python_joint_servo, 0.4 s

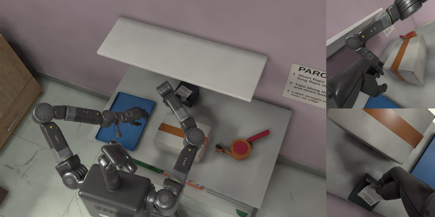R joints 97 10 -78 59 -111 91 59, 684 -85 121, 77 -17 -62, -60 13 -79, 0, tips 15 40 124, 21 54 125, 3 50 125, -13 48 122, -27 49 109. L joints 146 38 -139 128 30 -16 91, 466 49 172, 22 -26 -94, -61 71 -34, 26, tips 15 -26 124, 21 -67 125, 4 -67 125, -12 -68 121, -28 -69 110. Torso joints 182. Base. Camera -293 -512 1856, 44 25 -86, 30 -95 -11
right.servo_j([1.692, 0.173, -1.362, 1.024, -1.940, 1.590, 1.032])
right.gripper.move(0.000)
right.move_thumb(0.015, 0.040, 0.124)
right.move_index(0.021, 0.054, 0.125)
right.move_middle(0.003, 0.050, 0.125)
right.move_ring(-0.013, 0.048, 0.122)
right.move_little(-0.027, 0.049, 0.109)
left.servo_j([2.548, 0.670, -2.433, 2.232, 0.519, -0.271, 1.596])
left.gripper.move(0.026)
left.move_thumb(0.015, -0.026, 0.124)
left.move_index(0.021, -0.067, 0.125)
left.move_middle(0.004, -0.067, 0.125)
left.move_ring(-0.012, -0.068, 0.121)
left.move_little(-0.028, -0.069, 0.110)
torso.move(0.182)
base.move(0.000, 0.000, 0.000)

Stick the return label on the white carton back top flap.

right.servo_j([1.736, 0.336, -1.371, 1.448, -2.032, 1.598, 1.184])
right.move_thumb(0.015, 0.046, 0.122)
right.move_index(0.021, 0.049, 0.124)
right.move_middle(0.004, 0.048, 0.125)
right.move_ring(-0.013, 0.047, 0.122)
left.servo_j([2.547, 0.669, -2.433, 2.231, 0.519, -0.271, 1.596])
left.move_little(-0.028, -0.070, 0.110)
